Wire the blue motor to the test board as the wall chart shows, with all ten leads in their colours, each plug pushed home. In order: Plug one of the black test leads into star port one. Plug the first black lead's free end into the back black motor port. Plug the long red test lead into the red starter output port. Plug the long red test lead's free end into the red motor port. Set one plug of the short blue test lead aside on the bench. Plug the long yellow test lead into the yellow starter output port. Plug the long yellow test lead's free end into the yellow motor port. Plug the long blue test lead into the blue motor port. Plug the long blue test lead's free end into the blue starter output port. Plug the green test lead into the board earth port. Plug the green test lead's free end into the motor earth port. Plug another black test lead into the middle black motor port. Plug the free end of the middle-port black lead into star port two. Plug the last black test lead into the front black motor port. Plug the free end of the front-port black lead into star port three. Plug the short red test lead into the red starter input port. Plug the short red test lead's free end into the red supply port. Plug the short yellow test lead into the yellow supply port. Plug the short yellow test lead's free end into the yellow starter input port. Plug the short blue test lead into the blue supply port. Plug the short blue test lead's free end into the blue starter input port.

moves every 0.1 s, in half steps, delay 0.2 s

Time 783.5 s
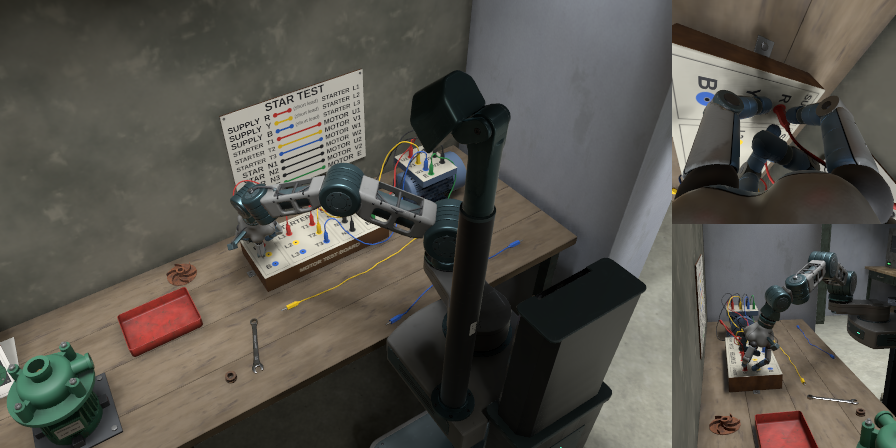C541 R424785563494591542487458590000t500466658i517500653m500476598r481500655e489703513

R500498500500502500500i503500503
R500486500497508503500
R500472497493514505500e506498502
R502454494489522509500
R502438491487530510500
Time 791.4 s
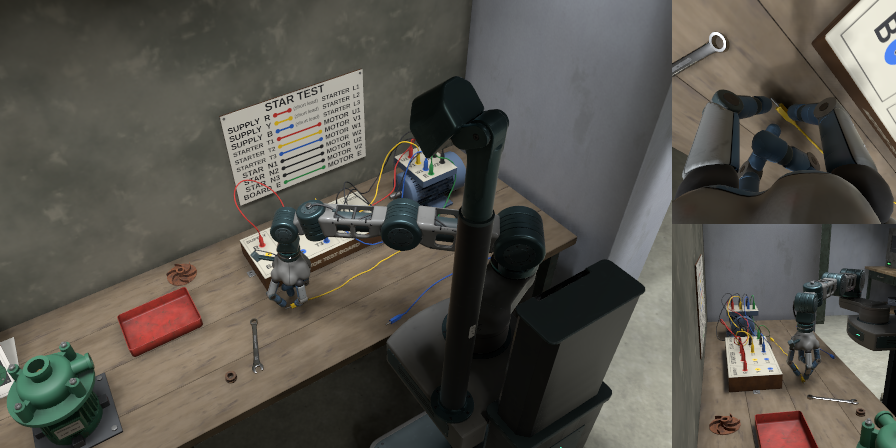C541 R451797516497600498586504551000t500465657i520500657m500476598r480500657e524726506

hold
hold
R495502503
R491500505499500502500
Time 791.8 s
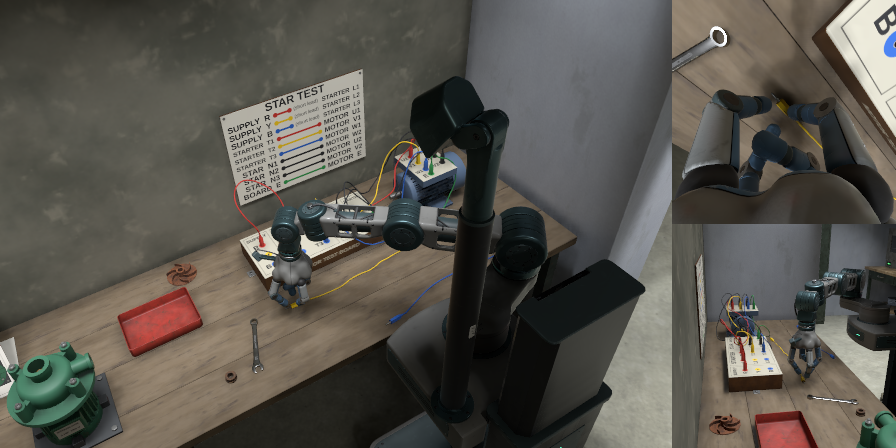C541 R452797516498600499586503551000t500465657i520500657m500476598r480500657e524725505

R508484494500500500500
R531466482503500497500
R536464475504498495500
R527476483
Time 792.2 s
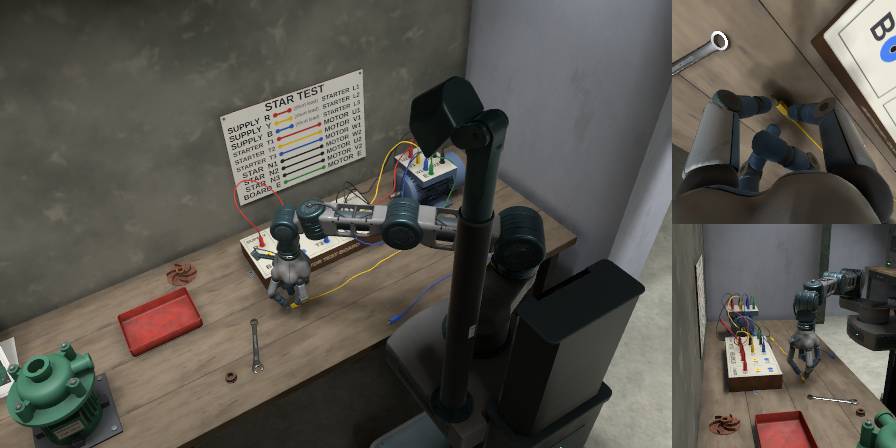C541 R451796516497600498586503551000t500465657i520500657m500476598r480500657e524725505

R514490493500500497500
hold
hold
hold
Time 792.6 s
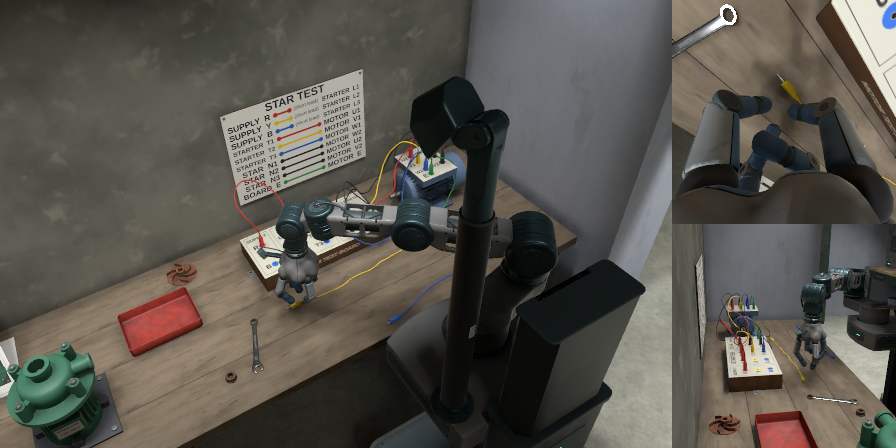C541 R457790513499600500586501552000t500465657i520500657m500476598r480500657e529721500

hold
R492514509499506502500
R483530520498510506500
R478544526495512509500
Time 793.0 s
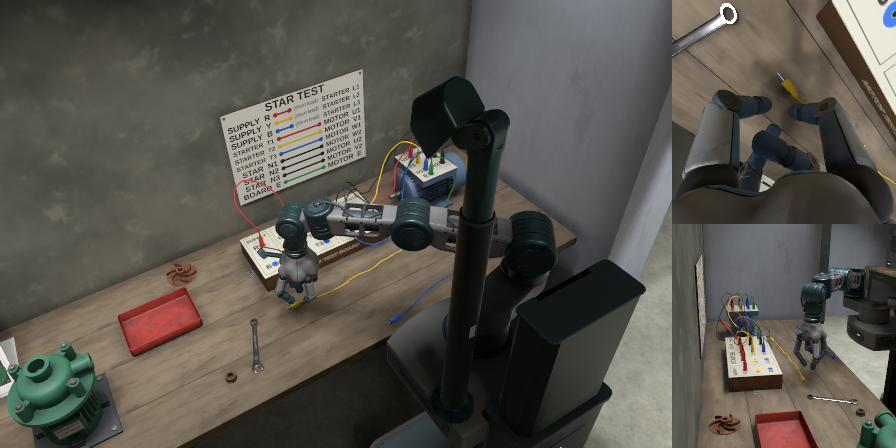C541 R457790513500600500586500551000t500465657i520500657m500476598r480500657e528721501

R481548523495512509500e498528524
R487542515498508506500e500524513
R495530506e500518503
R500518500e501512498
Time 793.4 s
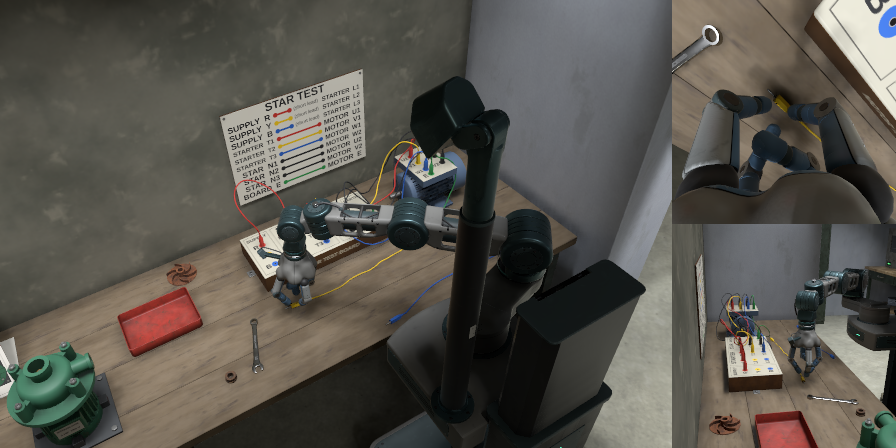C541 R453798517495600497590506544000t500465657i520500657m500476598r480500657e527726505

R500514500
R500512500
R502510501t500501500
R503508500
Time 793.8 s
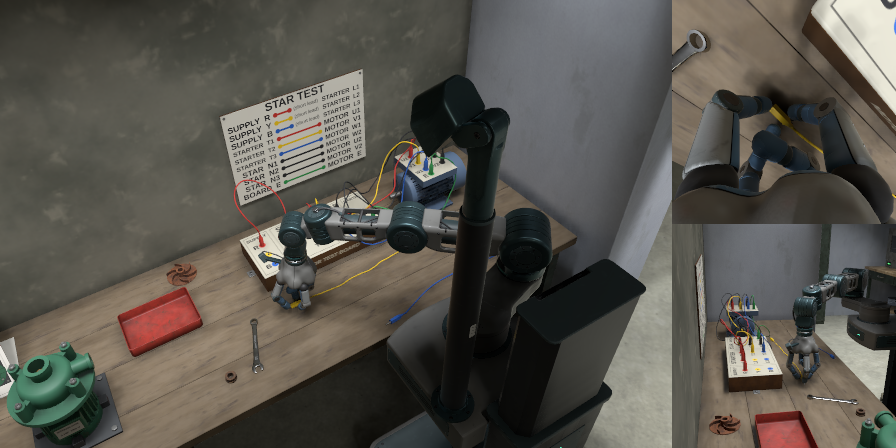C541 R452803518494600497590507543000t500465657i520500657m500476598r480500657e526728506

hold
Rt500500501
hold
hold
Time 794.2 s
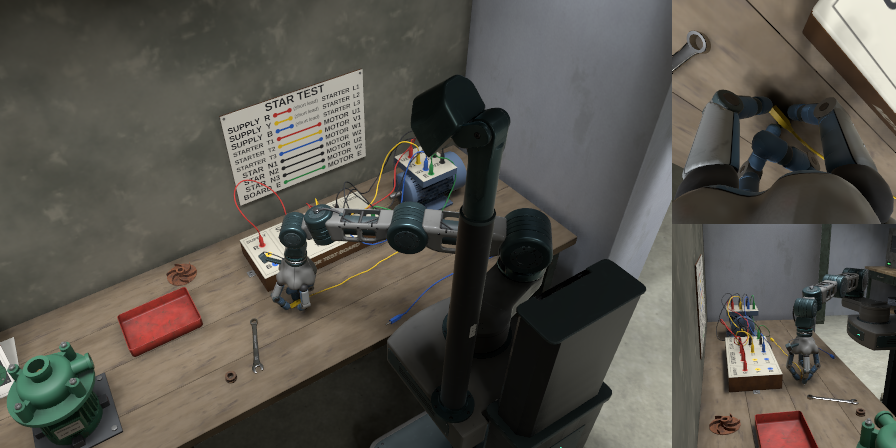C541 R452804518493600497590508543000t500466657i520500657m500476598r480500657e527729506

Rt500499501
Ri496500500r507500500
Rr512500496
Rr513500495
Rr515500492
Ri497500500r515500491
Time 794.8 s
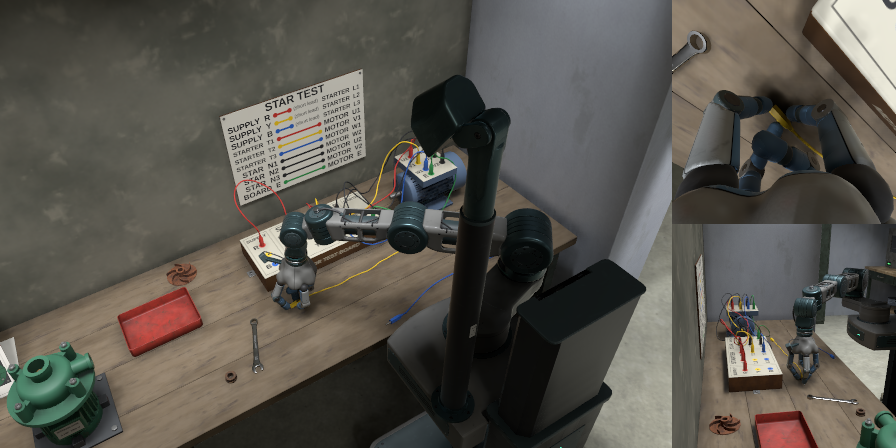C541 R452804518492600497590508543000t500465658i517500657m500476598r486500656e527729506

Rt500501500i494500499r515500491
R504510501500500497500t500502499i489500496r514500490
Ri486500494r513500491
Rt500502498i484500493r512500492
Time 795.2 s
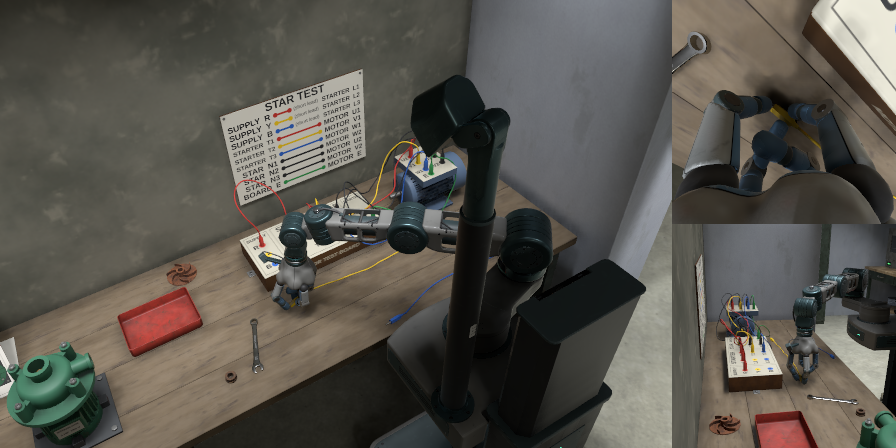C541 R452804518493600497590508543000t500465658i521500660m500476598r495500651e527729506

hold
hold
hold
hold
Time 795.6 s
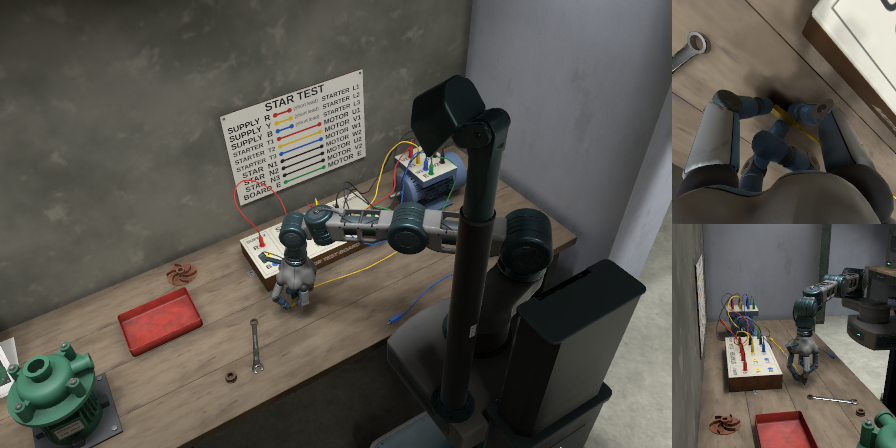C541 R452804518493600498590508543000t500467656i520500659m500476598r496500650e527729506

R503492500
R502472501497502497500
R499456502t500498502i493500497r508500497
R498456499498500499500t500497503i489500495r508500498
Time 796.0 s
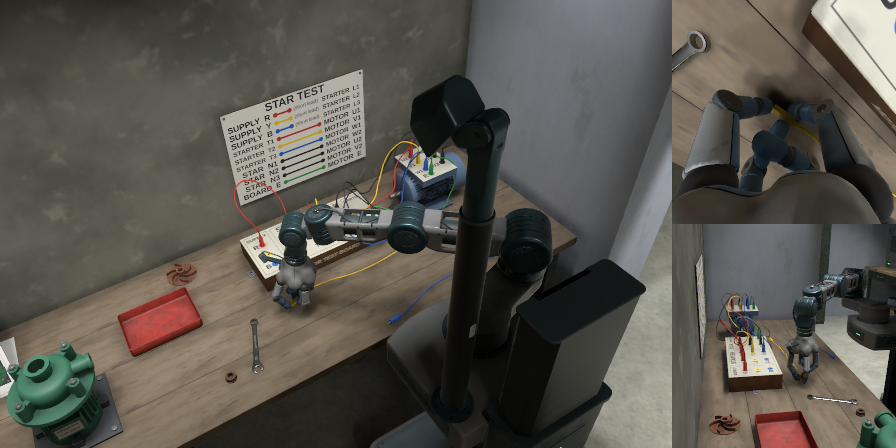C541 R452802518493600497590507543000t500467656i521500660m500476598r497500650e527728506

R498474499i486500494r507500499
Rt500501500i483500493r509500497
Rr512500493
Rt500501499r515500490
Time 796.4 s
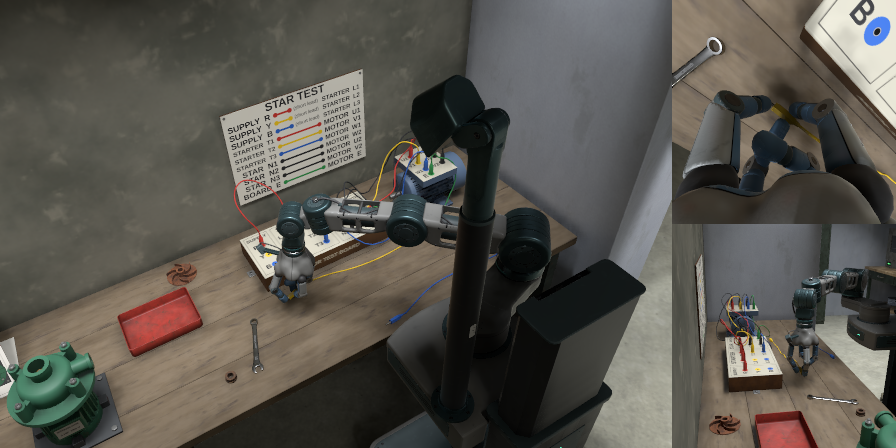C541 R452795518494600497590507542000t500464659i522500660m500476598r497500653e526724507

Rt500513499r512500491
Rt500513501r514500490
Rt500512501r512500491
Rt500512500r511500492
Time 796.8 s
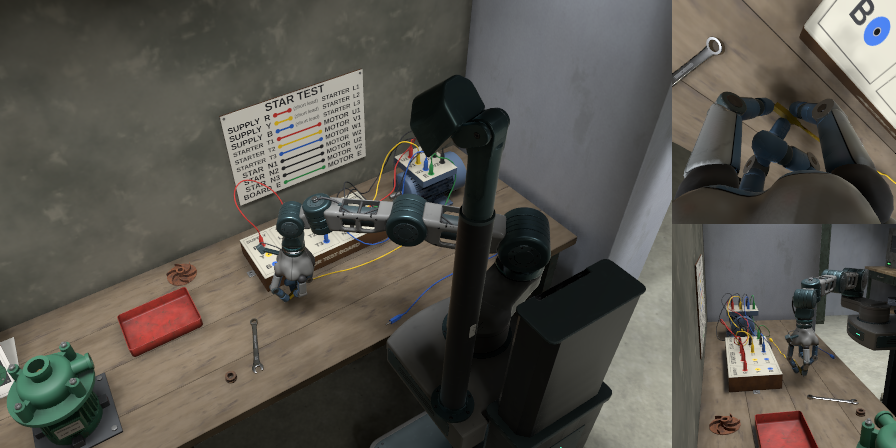C541 R452795518494600496590507543000t500470659i523500661m500476598r499500652e526723507

Rt500514499i482500492r511500493
Rt500517496r510500493
Rt500518492
hold
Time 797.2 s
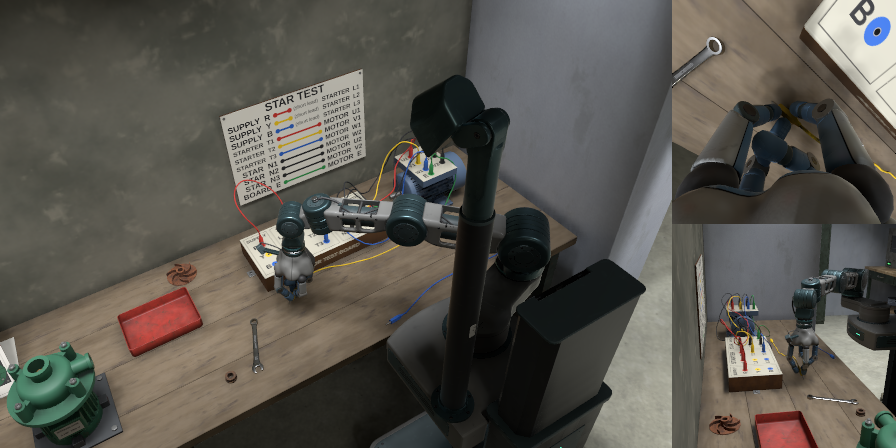C541 R452795518494600496590507543000t500484660i524500661m500476598r500500651e526723507

Rt500497498
Rt500497498
Rr509500494
hold
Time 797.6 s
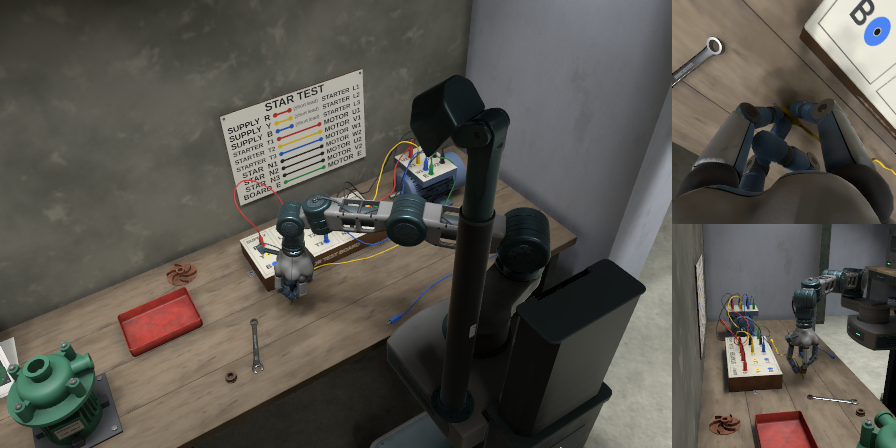C541 R452795518494600496590507543000t500485659i524500661m500476598r500500650e526723507

Rt500501499
R500496500
R500482500502494501500
R498464493505486504500e509496486
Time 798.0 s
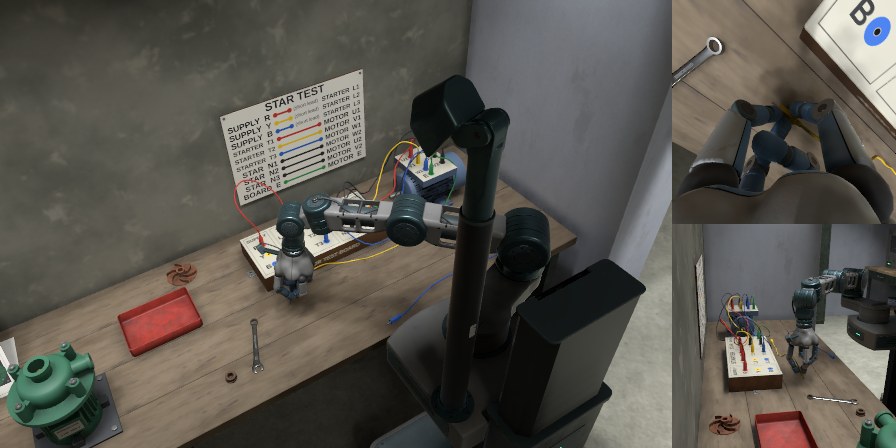C541 R452795518494600496590507543000t500484657i524500661m500476598r500500650e526723507

R493446468506476508500e512492471
R488432440508470509500e513488453
R483424423511468509500e503480440
R481428419511468509500e503454440
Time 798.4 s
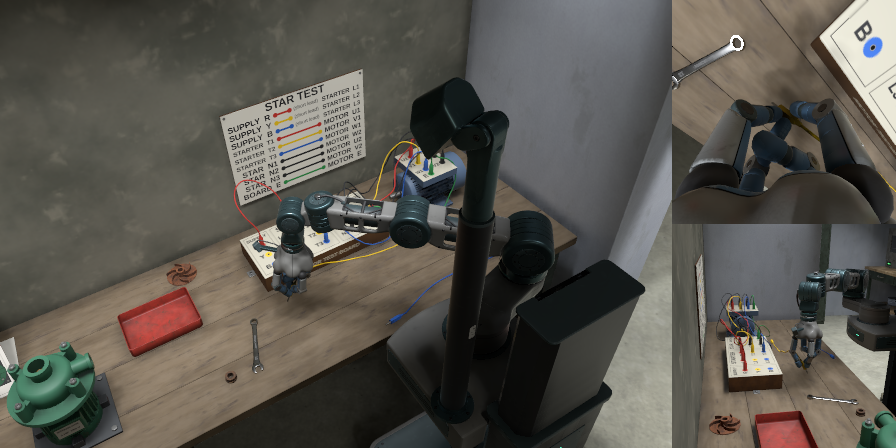C541 R451787513490600499584509554000t500484657i524500661m500476598r500500650e528722504

R487428429509470508500e507414454
R493430442510474506500e511400465
R497428451510474506500e511408475
R498416449512472507500e514414477
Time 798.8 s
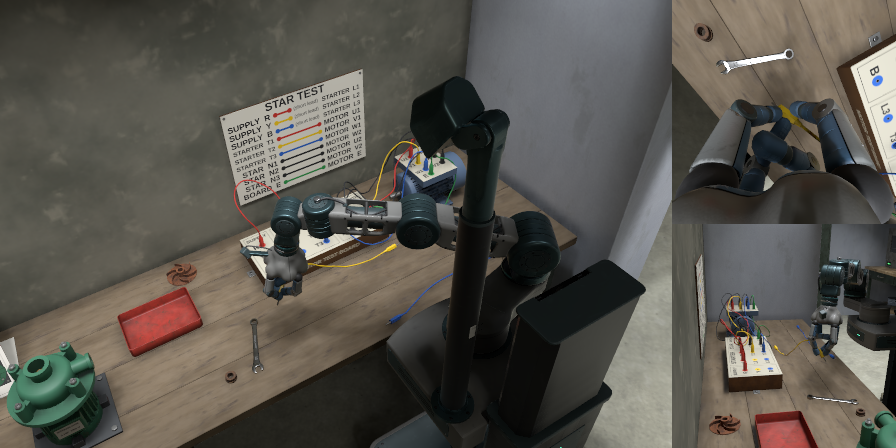C541 R447771498483599503569509572000t500484657i524500661m500476598r500500650e530712493

R500402448513470506500e513414482
R502398447513468506500e509414489
R501406459516468506500e507422495
R497426487516468506500e503438505
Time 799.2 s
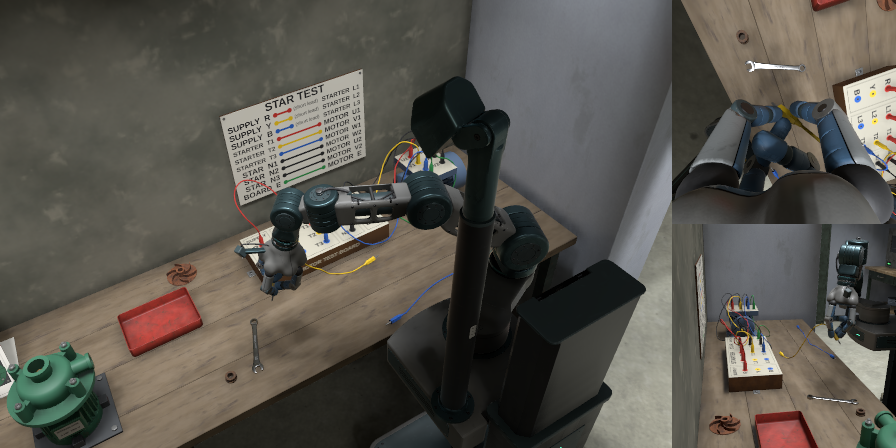C541 R447752487477597507551506586000t500484657i524500661m500476598r500500650e533693488

R492454522516468506500e506452518
R486492564519468505500e510464532
R483518592519468505500e509482536
R481528604517470504500
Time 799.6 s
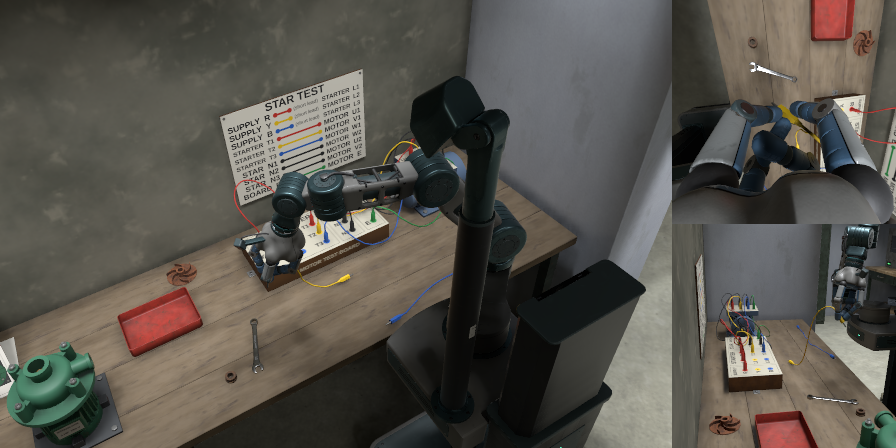C541 R446739487470595512529497596000t500484657i524500661m500476598r500500650e535679489

R483530608517470504500
R483532608517470504500
R484536607519470505500
R488542605519470505500
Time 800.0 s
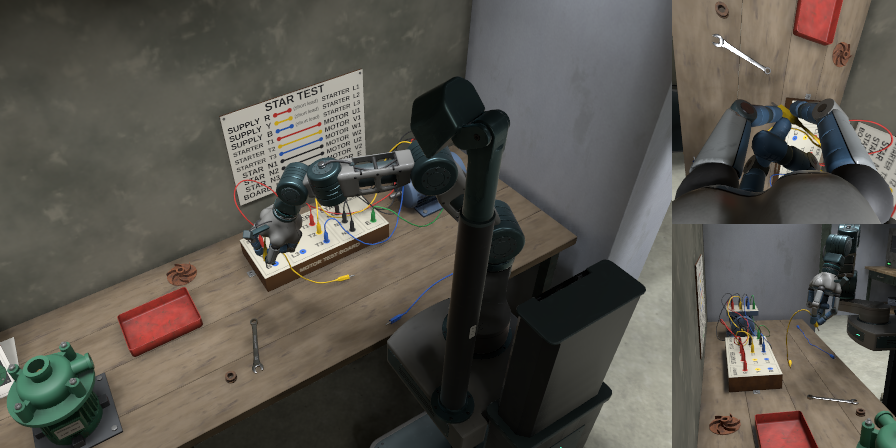C541 R442745510464592517506484599000t500484657i524500661m500476598r500500650e536677496

R493548601519472505500
R498558600520472504500
R501564595520472504500e500528534
R505568590520472504500e500536534
